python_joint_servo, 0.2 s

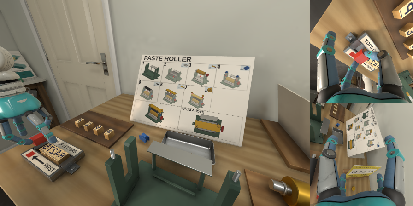R joints 15 67 3 128 -82 57 -102, 419 -254 310, 48 74 -47, 83 -56 -5, 126, tips 0 -73 123, 72 0 123, 0 72 123, -72 0 123. L joints 37 101 -69 124 -90 51 32, 284 439 63, -1 -14 -99, 100 0 -1, 23, tips 0 19 123, 76 0 122, 0 -18 123, -76 0 122. Torso joints 488. Camera 162 32 294, 84 31 -44, 35 -94 0
right.servo_j([0.270, 1.177, 0.060, 2.230, -1.424, 0.995, -1.784])
right.gripper.move(0.126)
right.move_thumb(0.000, -0.073, 0.123)
right.move_index(0.072, 0.000, 0.123)
right.move_middle(0.000, 0.072, 0.123)
right.move_ring(-0.072, 0.000, 0.123)
left.servo_j([0.654, 1.768, -1.208, 2.166, -1.570, 0.897, 0.555])
left.gripper.move(0.023)
left.move_thumb(0.000, 0.019, 0.123)
left.move_index(0.076, 0.000, 0.122)
left.move_middle(0.000, -0.018, 0.123)
left.move_ring(-0.076, 0.000, 0.122)
torso.move(0.488)

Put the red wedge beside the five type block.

left.servo_j([0.647, 1.747, -1.213, 2.155, -1.587, 0.896, 0.530])
left.gripper.move(0.008)
left.move_thumb(0.000, 0.012, 0.120)
left.move_middle(0.000, -0.008, 0.119)
